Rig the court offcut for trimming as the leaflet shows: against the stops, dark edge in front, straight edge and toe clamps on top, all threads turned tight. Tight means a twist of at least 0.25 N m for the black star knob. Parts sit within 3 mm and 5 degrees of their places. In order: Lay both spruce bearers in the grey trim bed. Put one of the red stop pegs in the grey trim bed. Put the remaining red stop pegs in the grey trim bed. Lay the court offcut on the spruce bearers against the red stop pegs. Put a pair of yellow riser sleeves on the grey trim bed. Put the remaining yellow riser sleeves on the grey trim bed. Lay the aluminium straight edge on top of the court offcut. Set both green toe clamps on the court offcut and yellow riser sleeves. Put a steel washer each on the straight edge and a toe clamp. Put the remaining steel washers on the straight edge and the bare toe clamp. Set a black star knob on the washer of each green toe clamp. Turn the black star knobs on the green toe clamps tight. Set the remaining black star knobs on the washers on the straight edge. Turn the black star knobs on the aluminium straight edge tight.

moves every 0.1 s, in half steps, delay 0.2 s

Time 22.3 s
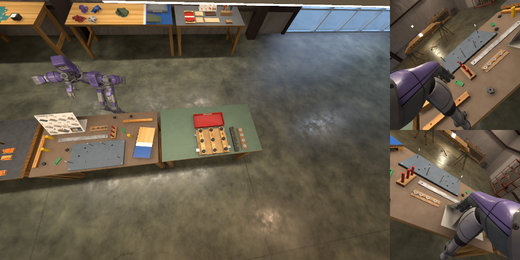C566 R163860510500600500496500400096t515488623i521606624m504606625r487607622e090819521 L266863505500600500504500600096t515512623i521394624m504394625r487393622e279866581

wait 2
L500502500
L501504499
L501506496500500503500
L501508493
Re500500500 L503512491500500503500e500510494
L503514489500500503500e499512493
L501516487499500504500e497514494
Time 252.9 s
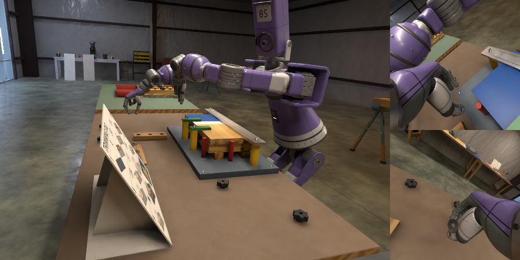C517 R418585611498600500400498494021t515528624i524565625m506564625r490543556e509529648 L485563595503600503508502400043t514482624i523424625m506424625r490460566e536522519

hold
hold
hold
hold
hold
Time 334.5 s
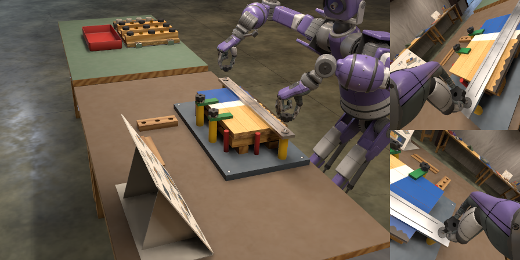C527 R538662720500600501405500469016t516525625i515568625m507545562r490543556e596614795 L582662589500600500598500480017t516475624i515432625m507455563r490457555e677622563

R502528499 L500528497
R502530499 L499530498
R500524500 L500522500
R500518500 L500516500
R501514502498500501500 L502514499
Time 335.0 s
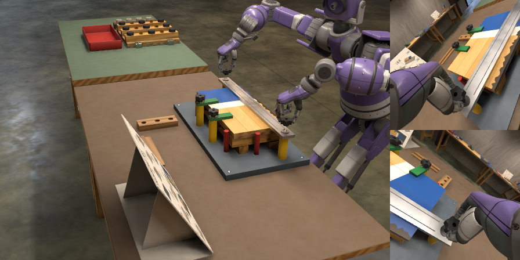C527 R539666720500600501405500469016t516525625i515568625m507545562r490543556e596615795 L582667589500600500598500480017t516475624i515432625m507455563r490457555e677623563

R501512502 L500512500
R500512500 L500512500
Rt500511497
R500502500 Lt500489498
hold
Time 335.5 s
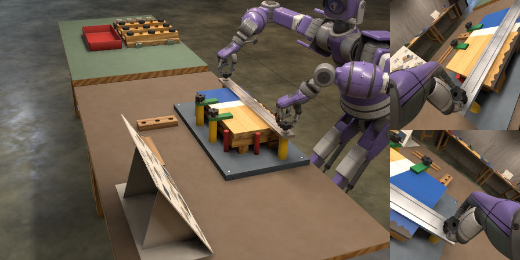C527 R539670720500600500405500469016t516525625i515569625m507545562r490543556e596617795 L582670589500600500598500480016t516475624i515432625m507455563r490457555e677624563

hold
R500500500500512500500t500515496i502485496m500500501 L500500500500512500500t500486497i502515496r500500501
R497500500500526500500t502526492i504475492m500500502r500499501 L500500500500528500500t501474492i503525491m500500501
R497500500500536500500t503535486i505466486 L500500500500538500500t502466486i505534485
R498500501500540500500t504535486i505467486m499500500 L500500500500538500500t502466486i506534485
R500500500500540500500t505536485i504467485m500500499r500501499 L500500500500540500500t502465486i507535484m500500499
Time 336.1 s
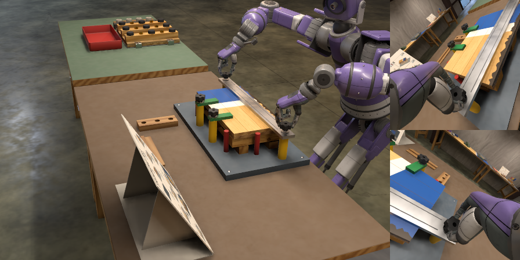C527 R539670720500600500403500477016t515526624i516568625m507545563r490543556e595616794 L582671589500600500596500471015t516474624i515432625m507455563r490457556e677624563

R500500500500538500500t505528490i502474490r500501499 L500500500502538499500t502474491i504528490m500500499
R498500501500524500500t502509498i501491498m501500500r500500499 L498500501500526500500t500491498i501510498
Rt500499500i500501500m500500501r500499501 Lt500501500i500499500m500500501
Rt501499500 Lt501501500
Rt501499500i500502500 L500500500t502501500i499498500
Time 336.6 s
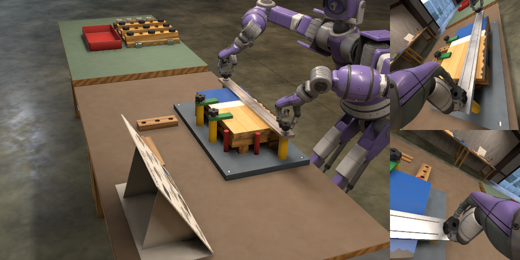C527 R538670720500600500400500509015t513525624i519567625m507545563r490543556e590614789 L582671589500600500582500442015t515474624i519432626m507455563r490457556e673624563

Rt501498500i500502500 Lt502501500i500498500
R500500500t501494500i499506500m500500502r500500501 Lt502506500i500494500m500500501r500501501
Rt502490500i498512500m500499505r500499505 Lt501511500i499489500m500501505r500501505
Rt502491500i497509500m500500506r500499505 Lt500511500i499491500m500500506r500501505
Rt501496500i498505500m500500506r500499506 Lt499505500i499496500m500500506r500501505
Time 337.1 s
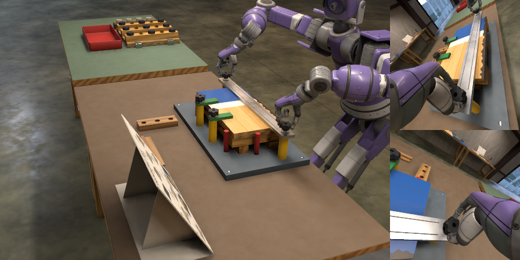C527 R538670720500600500400500509021t513521624i518571625m507545564r490542557e589614789 L582671589500600500581500442021t515477624i516428626m507455564r490457556e673624563

Rm500499505r500499504 Lm500501505r500501505
Rm500499504r500499503 Lm500501504r500501504
R502500499 L502500499r500501503
R512498499r500500501 L510496493
R523496501r500500501 L520494491500498500500
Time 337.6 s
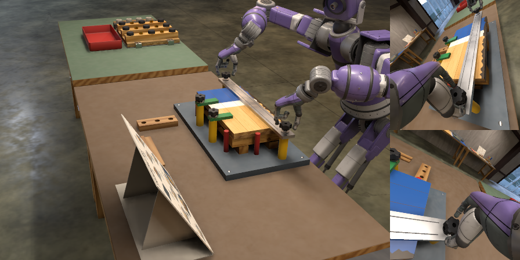C527 R538670720500600500400500509033t515514624i515580625m507543573r490540565e589614789 L582671589500600500581500442033t515486624i515420626m507457573r490459564e673624563

R527494518500492500500 L531494503500490500500
R530498535500482500500 L541498517500482500500
R537500535500478500500i499495500 L548500513502478499500i501504500
R545500522500478500500i499494500 L550500499502478499500
R543500499500478500500i500493500 L540500477500478500500i501508500
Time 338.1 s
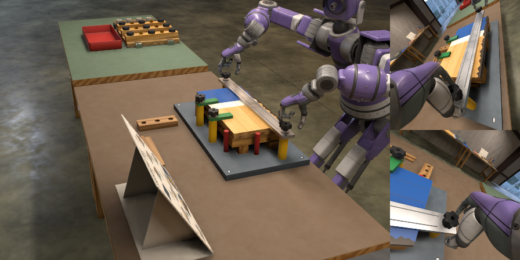C527 R543670723500600500400500503035t515514624i516584626m507543574r490540566e595616794 L587670589500600500585500448035t515486624i514416626m507457574r490460566e680625563

R535500480500476500500 L524502461500476500500i500509499
R519500465502476499500i501494499 L501502456500476500500
R503500459500476497500 L481502462500476500500i499504499
R479502463499476498500i501499500 L465502478500476500500i499500500
R462502478500480500500i501503501e481484484 L458502495500478500500i499497501
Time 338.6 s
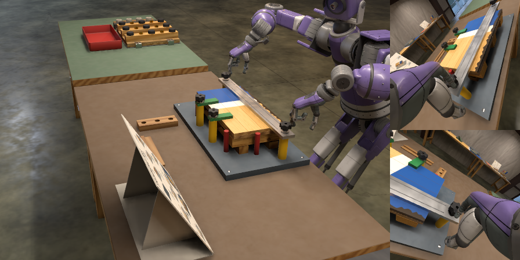C527 R552670723499600500402499482031t515514624i514577625m507543574r490540566e601620799 L596670584499600500594501466030t515486624i516425625m507457574r490460566e691625565

R455500495500488500500i500504501 L460500516500486500500i500496501
R455500509i500506500 L464500532i500492501
R461502528i499509500 L481502545i500493500
R473502546i498509500 L498502553i501494500
R495502552i497505500 L520500549
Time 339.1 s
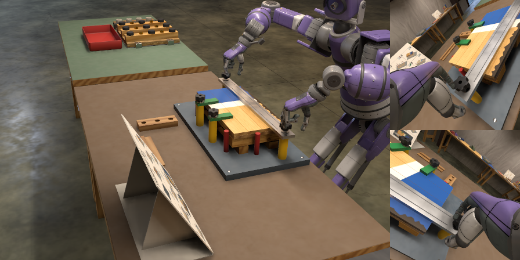C527 R545670717500600500405500467029t515514624i517573625m507543574r490540566e597617796 L586670583499600500598501481031t515486624i514424625m507457574r490460566e683625564

R514500548 L537500535i502501500
R533500533 L545500512i502504500
R543500516i499496500 L546500492i501506500
R544500493i500494500 L536500472i500509500
R539500475i501493501 L523502457i499510500
